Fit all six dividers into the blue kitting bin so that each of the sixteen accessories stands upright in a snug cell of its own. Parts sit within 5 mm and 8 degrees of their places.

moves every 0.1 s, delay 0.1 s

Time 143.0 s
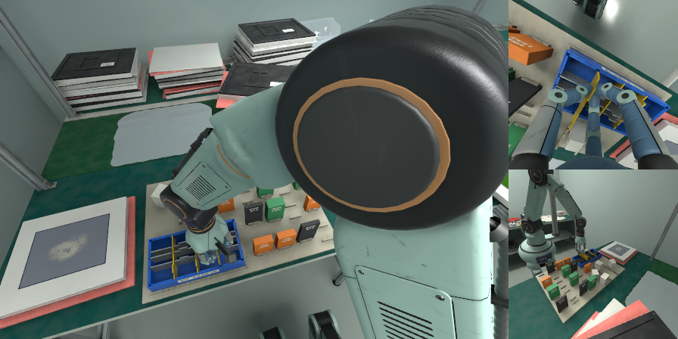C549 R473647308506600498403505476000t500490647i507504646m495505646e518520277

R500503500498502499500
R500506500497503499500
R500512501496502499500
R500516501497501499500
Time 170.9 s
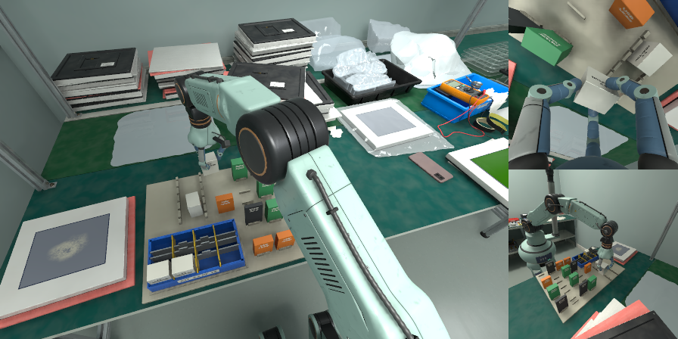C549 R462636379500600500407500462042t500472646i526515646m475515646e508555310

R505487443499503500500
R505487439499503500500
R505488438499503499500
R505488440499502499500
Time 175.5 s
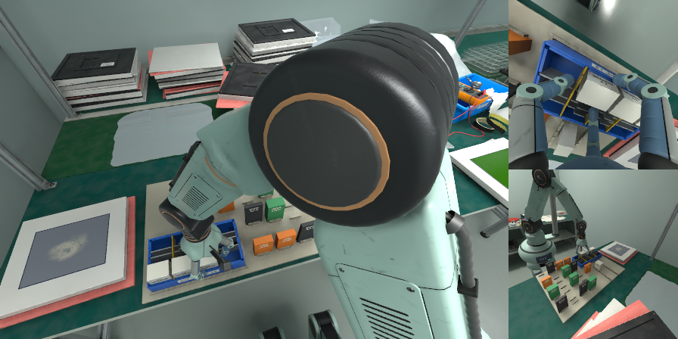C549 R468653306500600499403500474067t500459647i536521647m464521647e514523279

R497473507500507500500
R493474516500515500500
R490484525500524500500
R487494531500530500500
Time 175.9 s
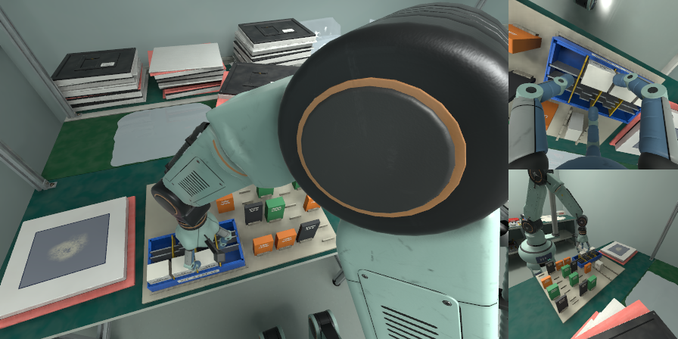C549 R466643310500600500401500486066t500459647i536521647m464521647e518520277

R486498534500533500500
R486498534500533500500
R486498534500533500500
R486499534501532500500
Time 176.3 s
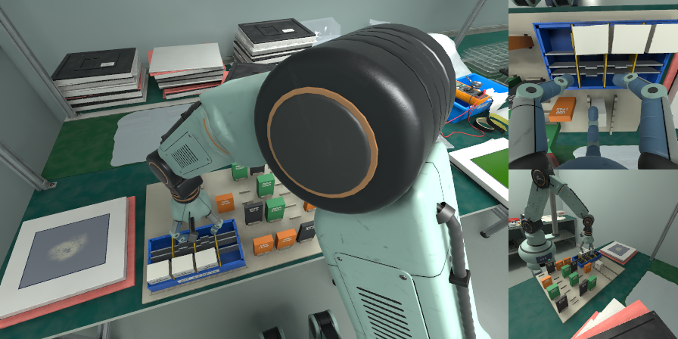C549 R461640324499600499406500533066t500459647i536521647m464521647e514525282

R486499535501533500500
R487499534501533500500
R486499534500533500500
R487503530500529500500
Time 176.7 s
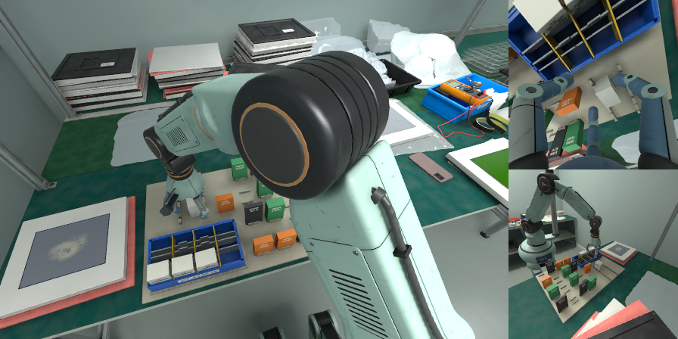C549 R455640339499600500433500575066t500459647i536521647m464521647e509532290

R489512526501525500500
R493517518501518500500
R496518509501509500500
R499512502
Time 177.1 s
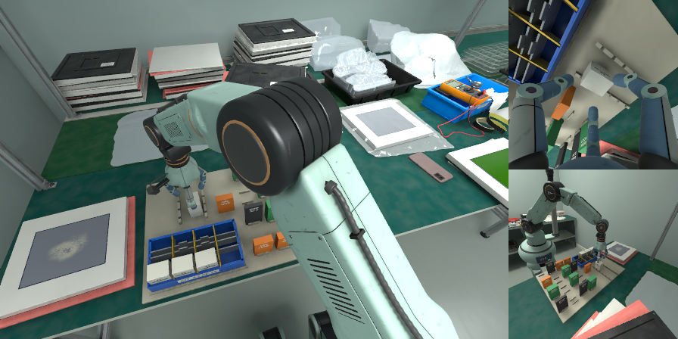C549 R450644351500600500466500594066t500459647i536521647m464521647e505541297

R500505500
R501501500500500501500
hold
R500500500500500500500
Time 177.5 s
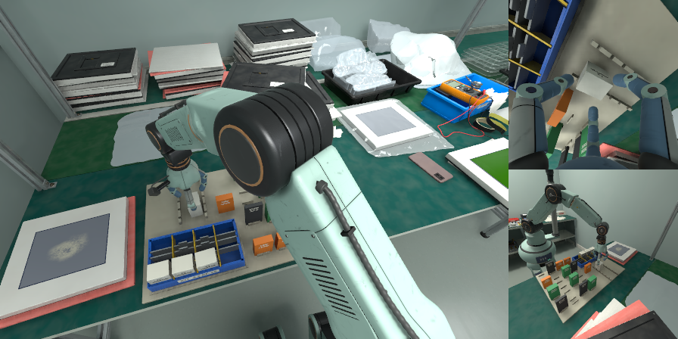C549 R450647351499600500468500595066t500459647i536521647m464521647e504543298

R500503500
R500508500
R500513500
R500516500
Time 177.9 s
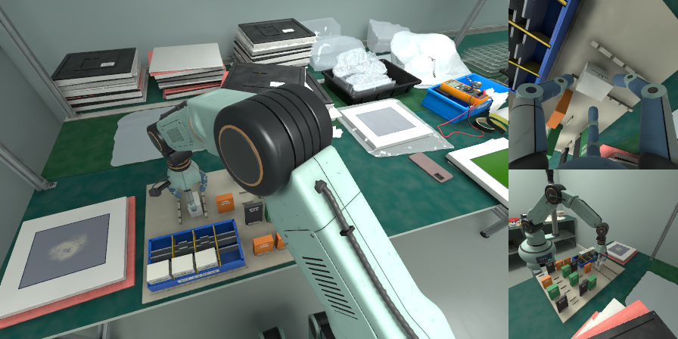C549 R450649352499600500468500595066t500459647i536521647m464521647e503543298

R500516500
R500514500
R500509500
hold
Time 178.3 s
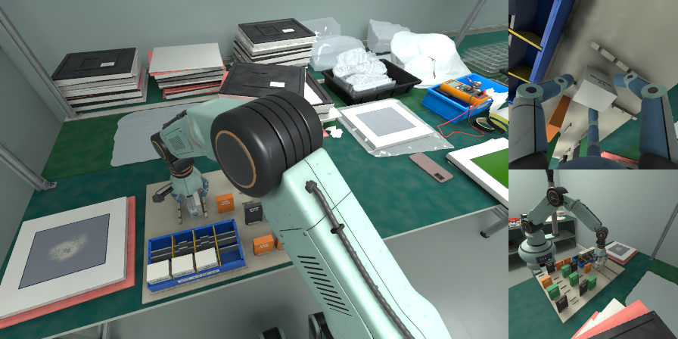C549 R450655351499600500468500595066t500459647i536521647m464521647e502546300

hold
hold
Rt500505500i496497500m505497500
hold
Rt500505500i495497500m505497500
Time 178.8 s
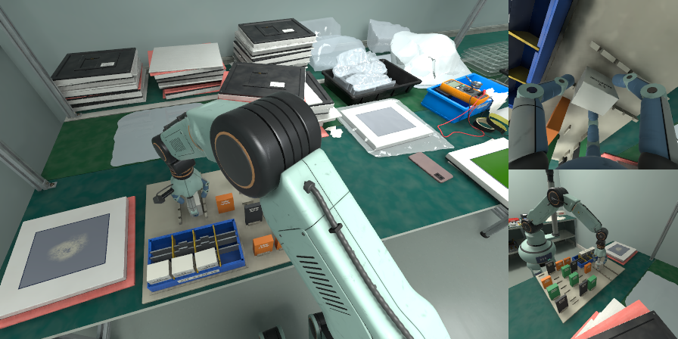C549 R450656352499600500467500595062t500461647i534520647m466519647e502547300

Rt500505500i495498500m505497500
Rt500505500i495498500m505497500
Rt500505500i495497500m505497500
Rt500505500i495497500m505497500
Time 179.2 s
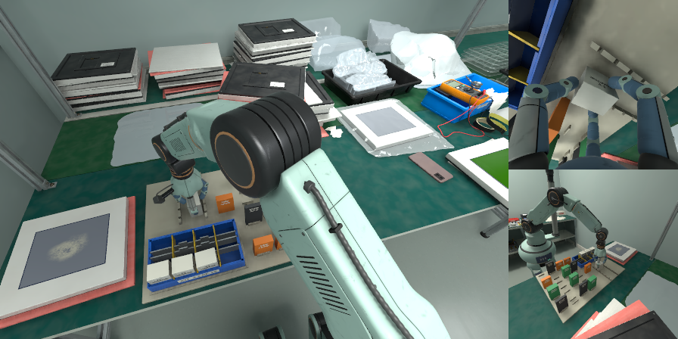C549 R450656352499600500467500595049t500468647i529517647m472516647e502547300

Rt500505500i495497500m505497500
Rt500502499i497498499m504498499
Rt500505498i493496497m508496497
Rt500506497i491495496m510495495
Rm509495496
R500497500t500506498
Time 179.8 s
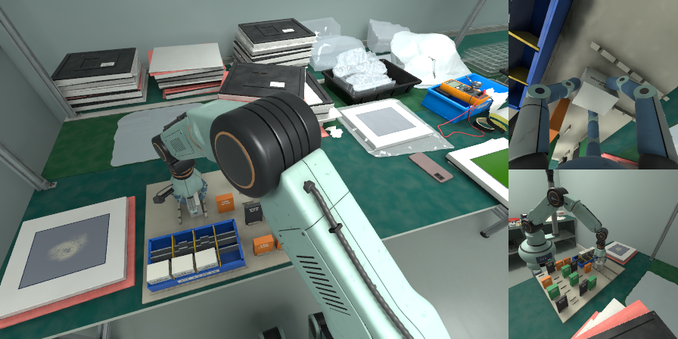C549 R450656351499600500467500595043t500470646i526515647m475514647e502547300

R500491500m508496497
R500482500
R500474500
R503473496500496500500
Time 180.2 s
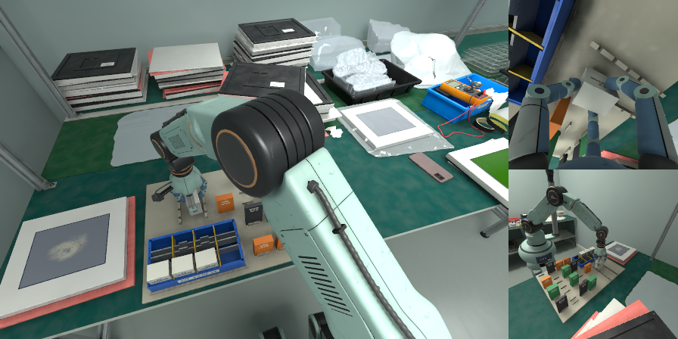C549 R450652352499600500467499595043t500470646i526515646m475514646e503545299

R508476490500490500500
R514482483500482500500
R519487476500475500500
R522488472499470499500
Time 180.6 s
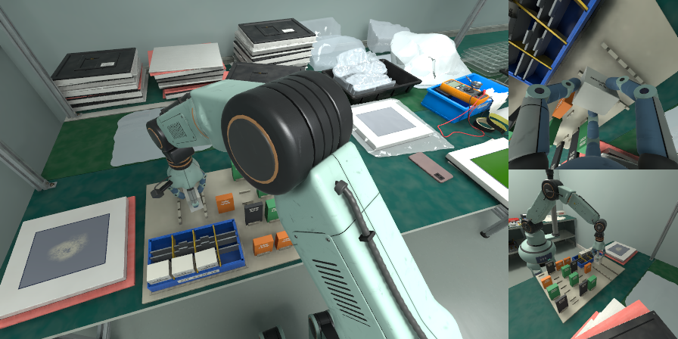C549 R454642347499600500454499589043t500470646i526515646m475514646e507537294

R524488469499468499500
R524489469499468500500
R524489469500467500500
R524488470500468500500
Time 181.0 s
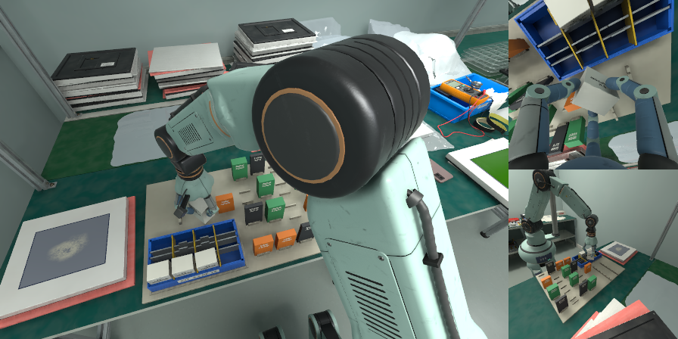C549 R464637334499600500419499558043t500470646i526515646m475514646e516526285

R524488470499468499500
R524489470499468499500i491497497
R524489470499468499500
R522494472499471500500
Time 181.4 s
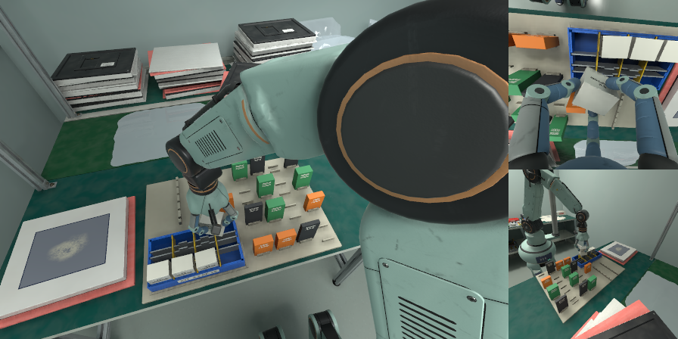C549 R474632321500600500401500513043t500470646i526515646m475514646e525517275

R519504476500475500500
R513512483500482500500
R506514492499491500500
R502512498
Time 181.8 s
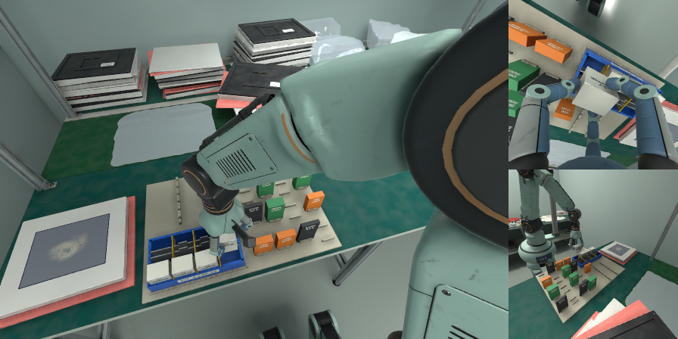C549 R482633310500600500403500476043t500471646i526515646m474514646e531513269

R500506501500500499500
hold
R500499500
hold
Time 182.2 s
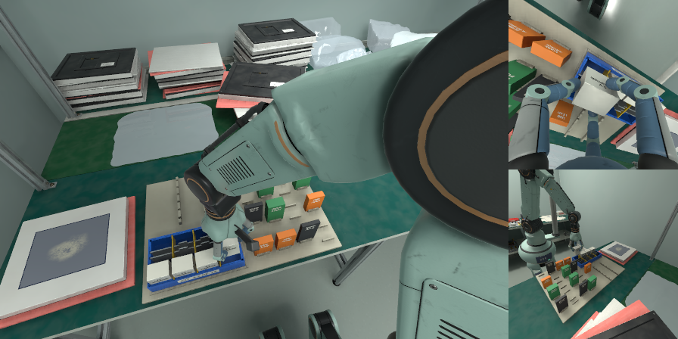C549 R483637310500600500404500473043t500471646i526515646m474514646e530514271

R500503500
R500509500
R500514500
R500518500
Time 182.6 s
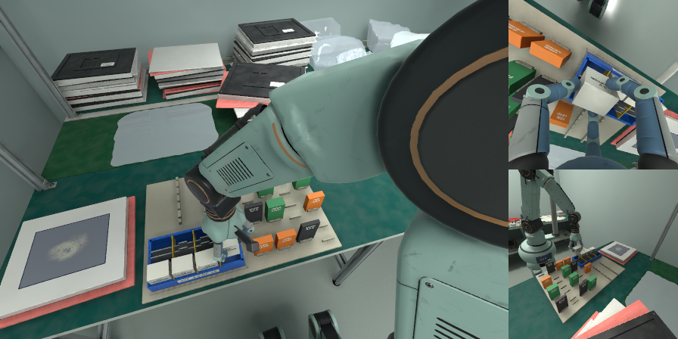C549 R483638310500600500404500473043t500471646i526515646m474514646e529514272

R500520500
R501521500
R500520500
R500519500
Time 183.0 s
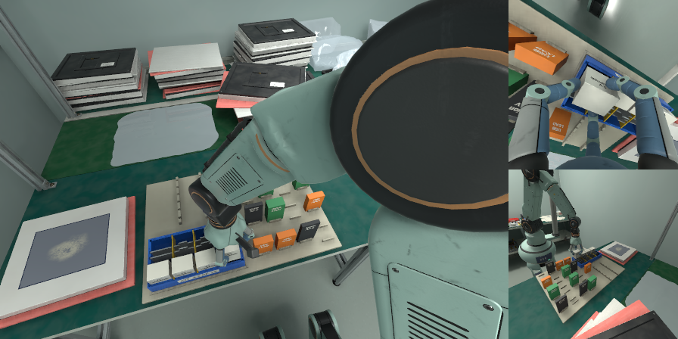C549 R483647310501600500404500473043t500471646i526515646m474514646e525517276

R500518500
R500514500
R500509500
hold
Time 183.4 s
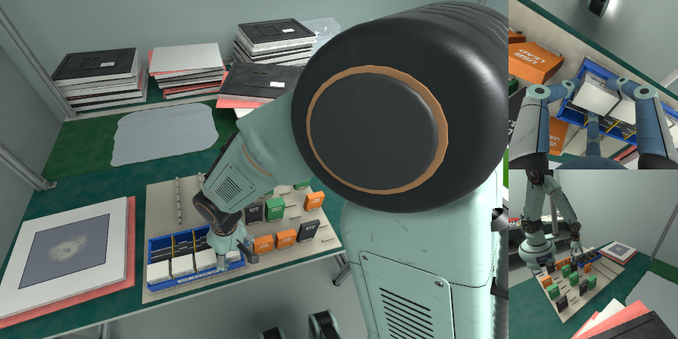C549 R483655310500600500404500473043t500471646i526515646m474514646e521521280

hold
Rt500504499i494497498m507497498
Rt500501500i498499500m502499500
Rt500499500i501501500m499501500
Rt500497500i503502500m497501500
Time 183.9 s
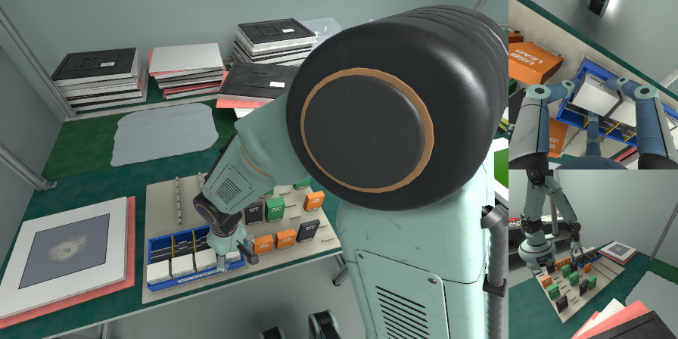C549 R482655310500600500404500473043t500471646i526515646m474515647e520521280

Rt500494500i505503500m496502499
Rt500493500i506503500m495503499
Ri506504501m497503500
Ri506503501
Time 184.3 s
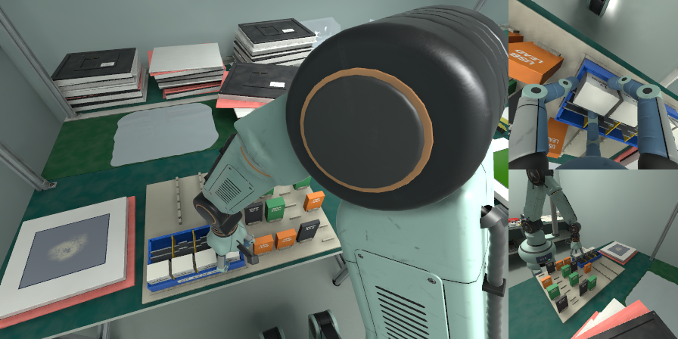C549 R482655310500600500404500473052t500465646i529517645m470517646e520521280

Rt500500501i506503502
R500495500
R500487500
R501475500500501500500i499499500
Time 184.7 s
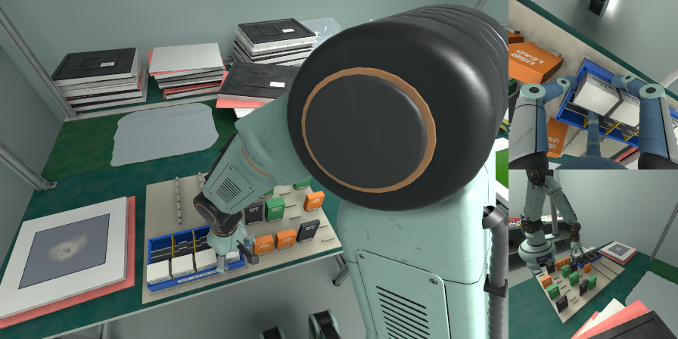C549 R483654310500600500404500473059t500463647i534520647m468519647e521521280

R503466502500503500500i497498499
R510465508500507500500
R519471514500513500500
R529482520500520500500
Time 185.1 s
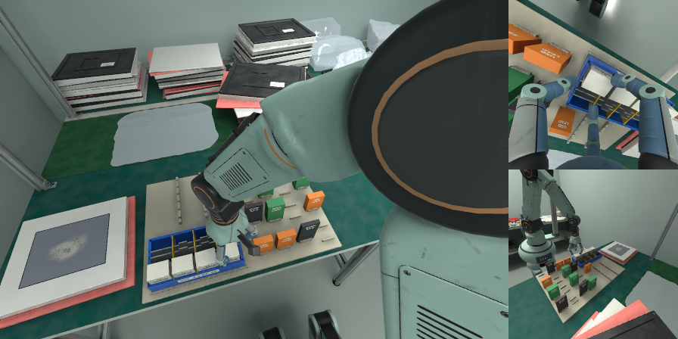C549 R485641312500600500402500479058t500464647i533519647m468519647e529515273

R536492525500525500500
R541497529500528500500
R543499531500530499500
R545500531500531499500
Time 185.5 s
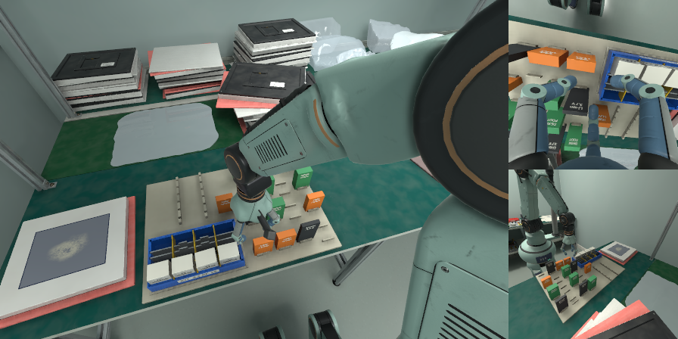C549 R500636322499600500401499514058t500464647i532519646m468519647e536513272

R544500530500531499500
R544499530500531500500
R545500531501532499500
R544500531501531499500
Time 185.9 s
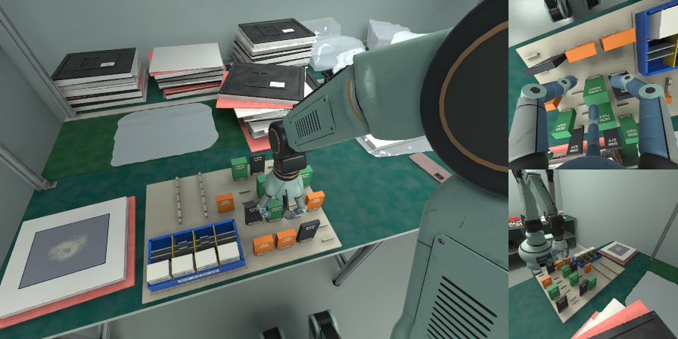C549 R519636335498600499418499558058t500464647i532519646m468519647e539514276

R544500531500530499500
R541500529500528499500
R535502524501525499500
R528509519501520499500
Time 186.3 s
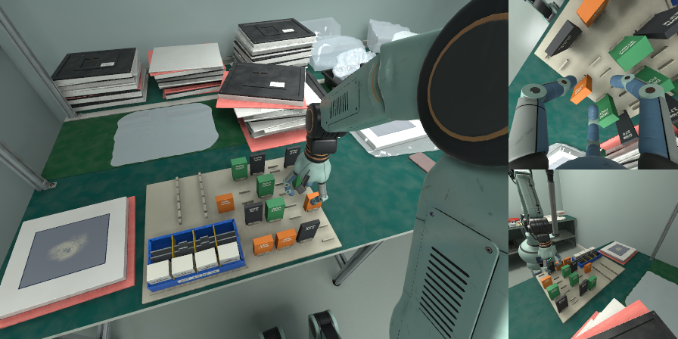C549 R538636348498600499452500588058t500464647i532519646m468519647e543517283

R520517514500514499500
R510518508500507500500
R504515503501503500500
R501508500
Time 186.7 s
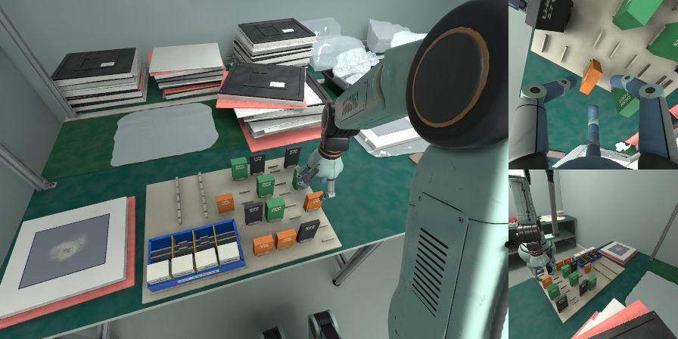C549 R547641354499600500473500596058t500464647i532519646m468519647e546521290

hold
hold
R499500500
hold
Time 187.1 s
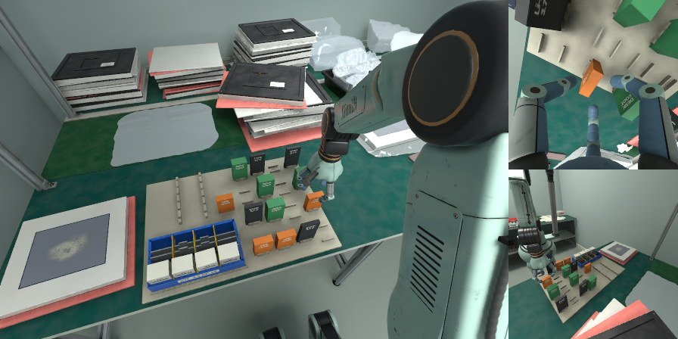C549 R548643354499600501474499596058t500464647i532519646m468519647e546522291

hold
Rt500503500i498499500m502498500
Rt500506499i494497499m506496499
Rt500502500i498499500m502499500
Rt500505499i494497499m506497499
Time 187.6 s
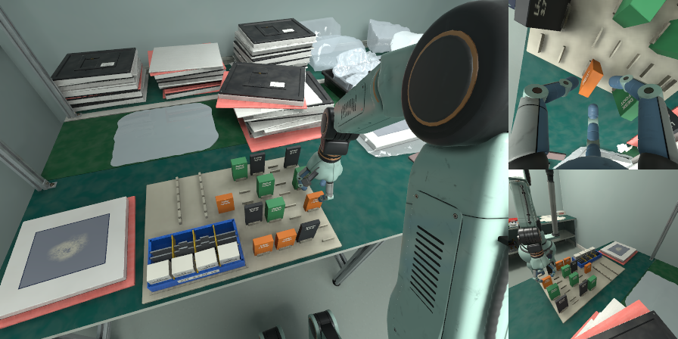C549 R548643354499600501474499596050t500467646i529517646m471517646e546522291

R500502500t500499500i500500501m500500501
R500507500t500499500
R500512500
R500515500
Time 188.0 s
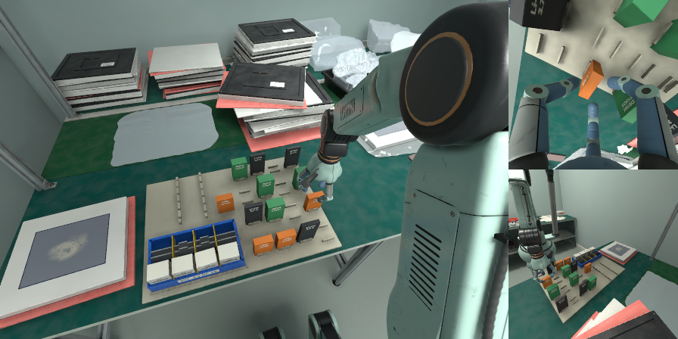C549 R548646355499600501474499596049t500467646i528516647m472516647e546522292

R500514500m499500500
R500512500
R500508500
R500504500
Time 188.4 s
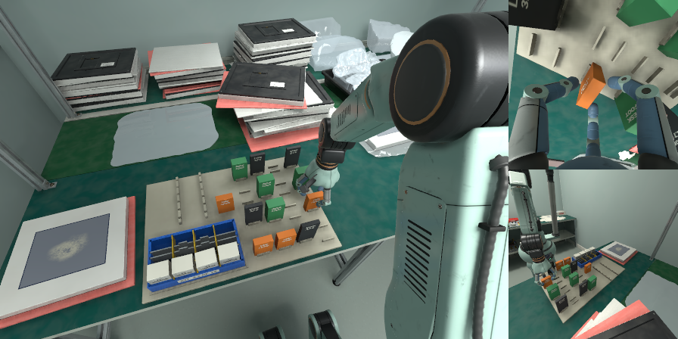C549 R548651354499600501474499596050t500467646i529517647m471516647e546525295

hold
hold
Rt500505500i495497500m505497500
hold
Rt500505500i495497500m505497500
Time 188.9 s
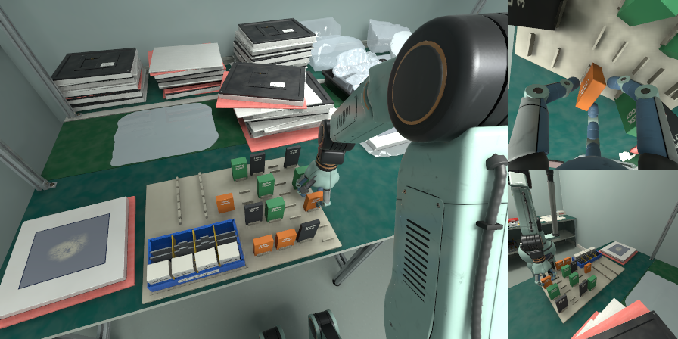C549 R548652355499600501474499596045t500470646i527515647m473515647e546525296

Rt500505500i495497499m505497499
Rt500505500i495497499m505497499
Rt500505500i495497500m505497500
Rt500505500m504498500
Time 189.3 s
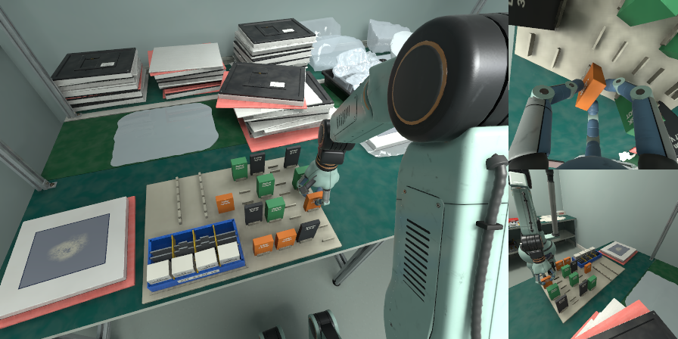C549 R548652355499600501474499596032t500476646i521512646m479512646e546525296

Rt500502500i496498500m504498500
Rt500499500i495497500m500500499
Rm499500500
Ri495497500
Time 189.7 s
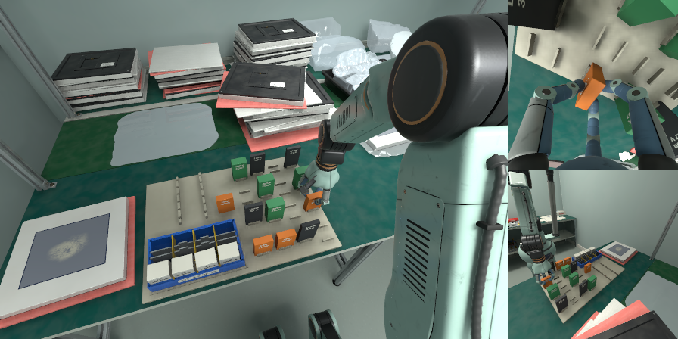C549 R548652355499600501474499596027t500476647i517510647m482511646e546525296

Rt500504499i498498498m503498499
Rt500508497i495496496m507496497
Rt500509497i494495496m509495496
R500499500499500500500m506496497
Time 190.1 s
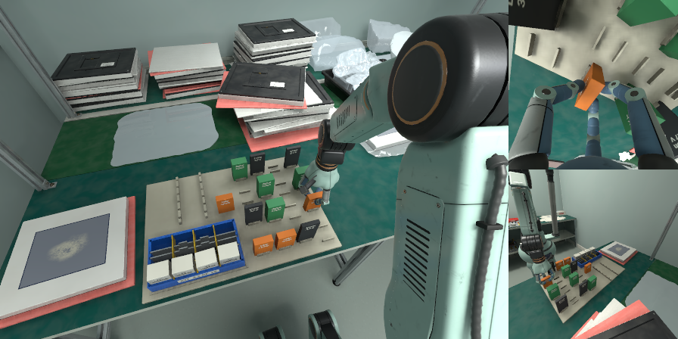C549 R548652355499600501474499596023t500478646i514510646m484510646e546525296

R500495501497500499500i495494497m503496498
R500488501496500499500
R499477500496500499500m501495499
R500466500497500499500
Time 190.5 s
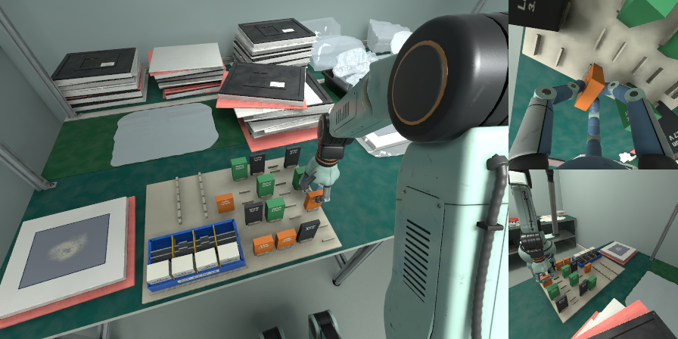C549 R548648354500600496474503596020t500478647i513509645m486510645e546525296

R499460500498500499500i495495497m504496498
R497458499
R489462495
R479466492
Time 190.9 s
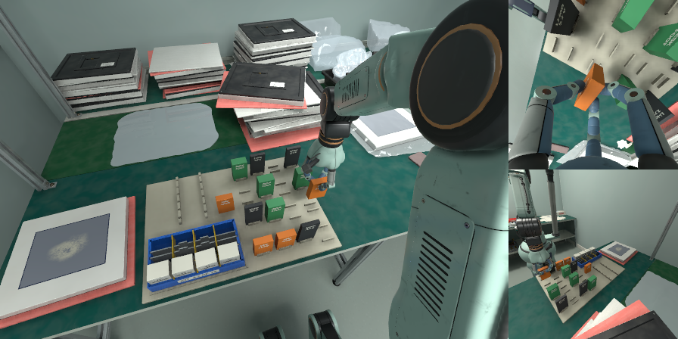C549 R546631354501600494474506596020t500478647i512509645m486509645e545520288

R469478487
R461490484
R454497481
R447499478
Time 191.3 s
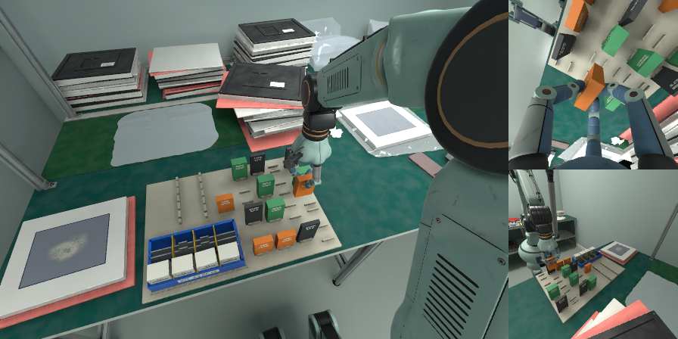C549 R532623348501600494474506596020t500478647i512509645m487509645e543516279

R445499477
R445499477
R445500477i497494498
R446500478
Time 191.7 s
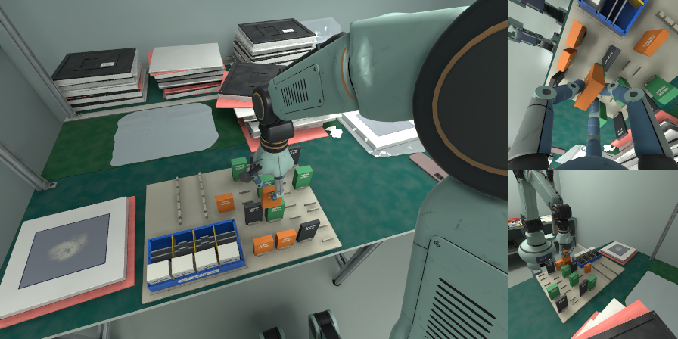C549 R508622338501600494474506596019t500478647i512509645m487509645e538514275

R445500477
R444500476i496495497
R445500477
R444500478
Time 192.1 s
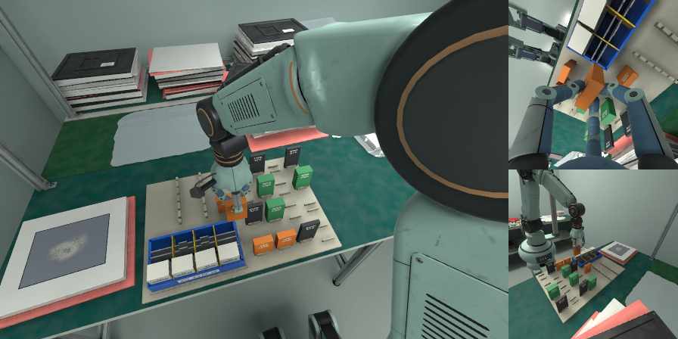C549 R484622328501600494474506596019t500478647i512509645m487509645e532515275

R444500477
R444500477
R444500477
R446500478
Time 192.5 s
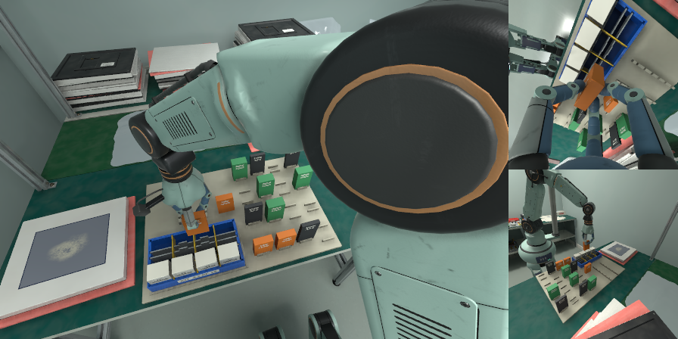C549 R459622318501600494474506596019t500478647i511509645m487509645e521519276

R452502480
R459505483
R468515487
R477523491
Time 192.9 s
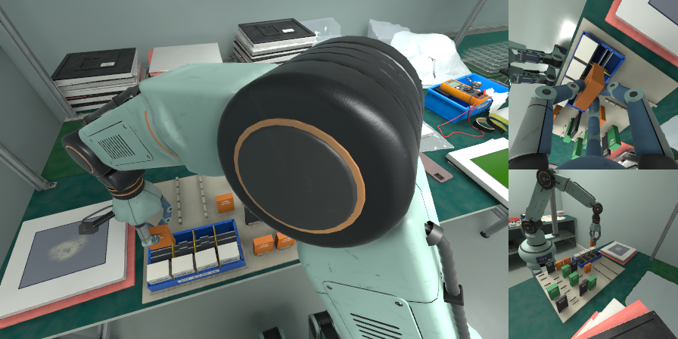C549 R440623310501600494474506596019t500478647i511509645m487509645e509524277

R488523495
R496517498
R500508500
hold
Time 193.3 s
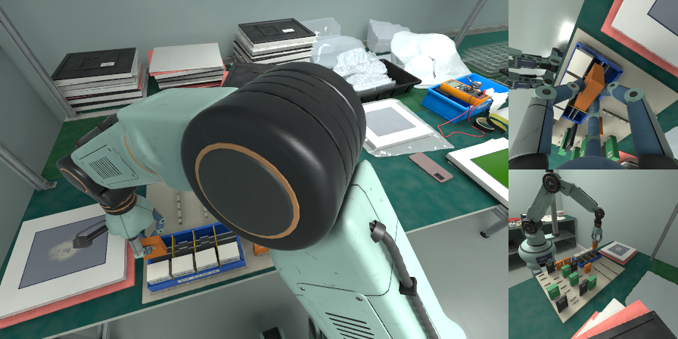C549 R435632308500600494474506596019t500478647i511509645m487509645e503529278

R500500500
R500500500
R500501500
R500505500500499499500
R500510500
R499515500500500499500
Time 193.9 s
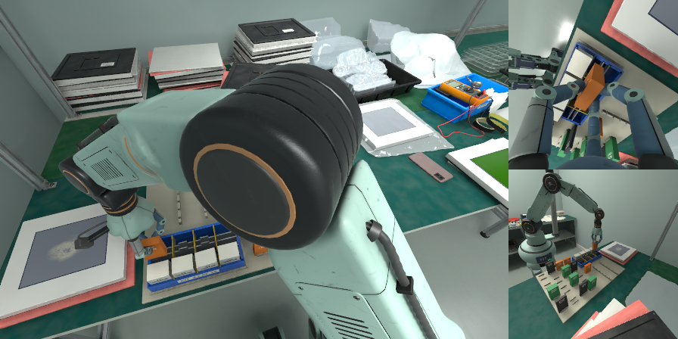C549 R435633308501600494473506596019t500478647i511509645m487509645e502529278

R499518500500500498500
R499519500
R500519500500499499500
R501519500
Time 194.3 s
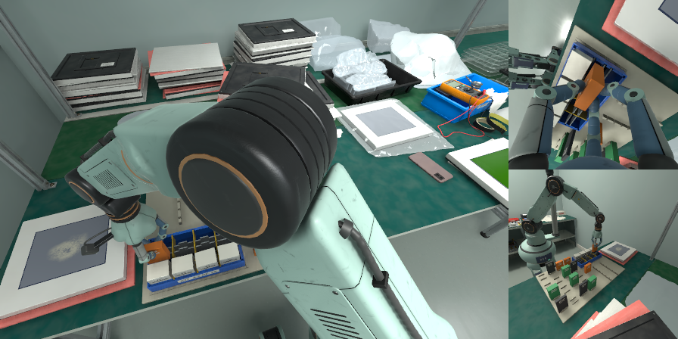C549 R434640308503600494473507596019t500478647i511509645m487509645e499533280

R500517500
R500515500
R500510500
R500505500
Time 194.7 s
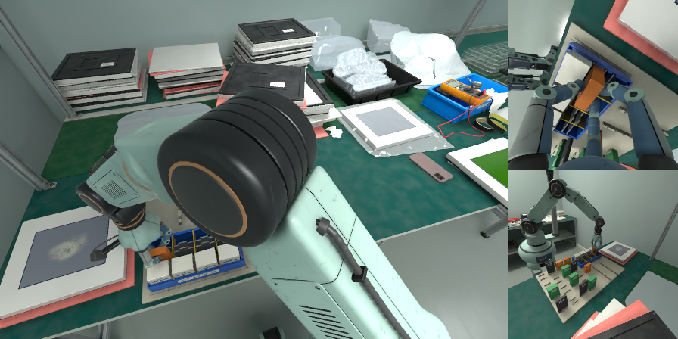C549 R435648308504600493472507596019t500478647i511509645m487509645e496536281

hold
hold
Rt500503499i499497499m502498499
Rt500499500i500499500m501500500
Rt500498500i502501500m498501500
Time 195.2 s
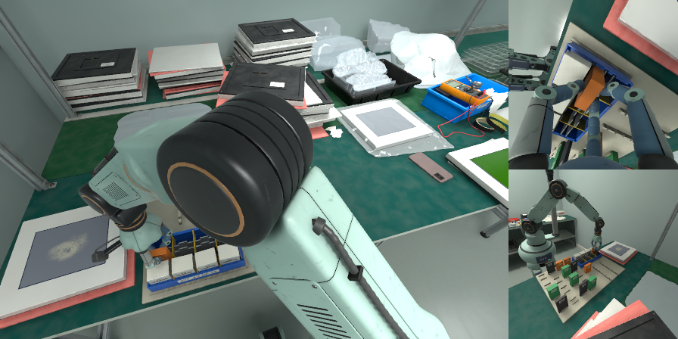C549 R434649308503600493472507596019t500478647i512509645m487510645e496536282

Rt500496500i503502500m496502500
Rt500489500i512506500m488505500
Rt500486500i517507501m484507501
Rt500487500i513505501m489505501
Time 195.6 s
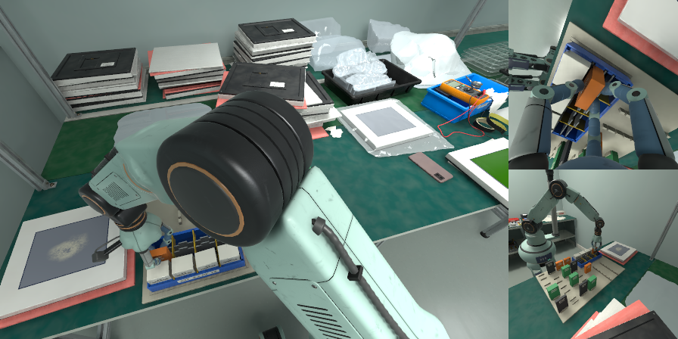C549 R434649308503600493473507596028t500474646i516512645m483512645e496537282

Rt500491500i507502501m494502501
R500497500
R500491500t500501501m499500501
R502483502t500506501
